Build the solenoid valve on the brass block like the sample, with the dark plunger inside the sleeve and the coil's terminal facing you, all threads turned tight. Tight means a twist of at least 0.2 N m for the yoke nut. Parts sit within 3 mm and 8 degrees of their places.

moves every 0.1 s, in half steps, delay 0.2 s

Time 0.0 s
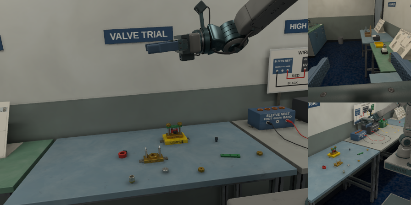C514 R493501392401507492491495599110e597455334

hold
B500500504
B500500514
B500500528
R499500498 B500500543
B500500555
R499500498 B500500564
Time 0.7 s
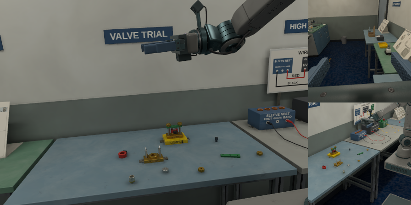C514 R490501386401507487486495599110e596455334

R499500498 B500500571
B500500576
B500500579
B500500578
B500500574
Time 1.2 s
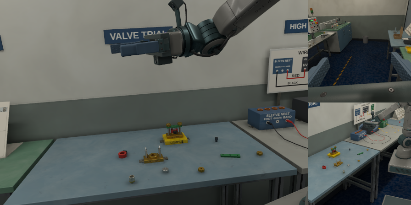C514 R477501358407507463463495593110e593455333

B500500568
B500500559
B500500549
B500500536
B500500522
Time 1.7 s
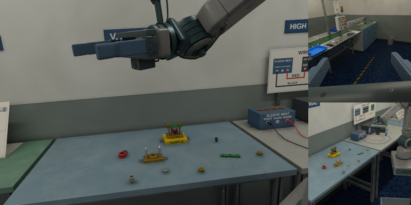C514 R471501327419507441441495581110e590455332

R501500502 B501500510
R499500504 B506500511
B516500524
R498500501 B527501542
B536502557
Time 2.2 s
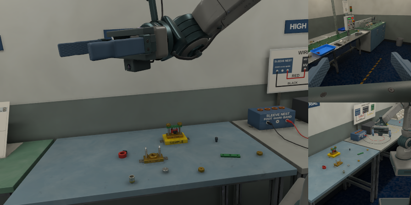C514 R470501320424507436435494576110e588455332

B542503566
R499500498 B546503570
B546503569
B542503565
B536502556
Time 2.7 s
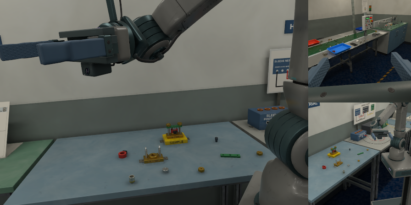C514 R458501306440507421420495560110e573455343

B528501543
R501500502 B518501526
hold
R503498501
hold
